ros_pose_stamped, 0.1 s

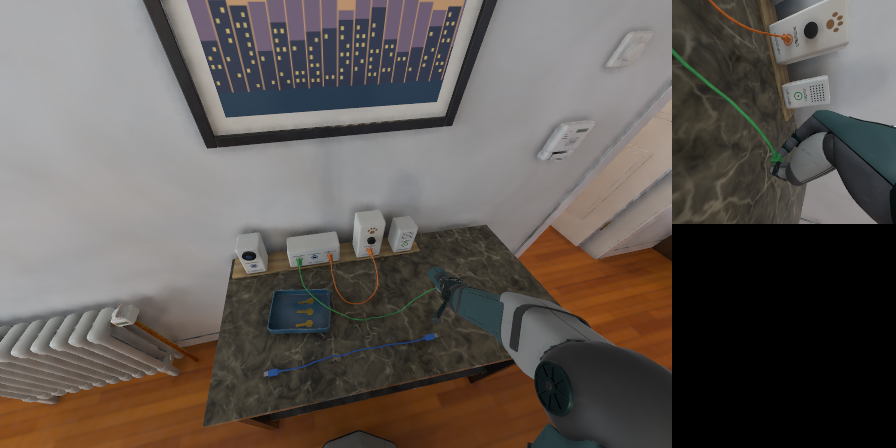R 415 534 79, 55 4 -84, -6 100 0, 2, tips 14 36 124, 15 61 126, 6 45 63. Base. Head 75 45. Camera -39 252 769, 18 68 -71, 97 -26 0
pose: {position: {x: 0.4152, y: 0.5344, z: 0.0791}, orientation: {x: -0.030, y: 0.958, z: 0.011, w: 0.286}}
gripper: {position: 0.0025}
thumb: {thumb_x: 0.0144, thumb_y: 0.0357, thumb_z: 0.1243}
index: {index_x: 0.0154, index_y: 0.0609, index_z: 0.1258}
middle: {middle_x: 0.0065, middle_y: 0.0454, middle_z: 0.0626}
base: {forward: 0.0000, left: 0.0000, turn_left: 0.000}
head: {pan: 1.308, tilt: 0.787}

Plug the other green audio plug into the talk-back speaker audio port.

pose: {position: {x: 0.3778, y: 0.5429, z: 0.0948}, orientation: {x: -0.056, y: 0.958, z: 0.015, w: 0.281}}
gripper: {position: 0.0000}
thumb: {thumb_x: 0.0154, thumb_y: 0.0447, thumb_z: 0.1215}
index: {index_x: 0.0165, index_y: 0.0519, index_z: 0.1233}
middle: {middle_x: 0.0064, middle_y: 0.0454, middle_z: 0.0625}
base: {forward: 0.0001, left: 0.0000, turn_left: 0.000}
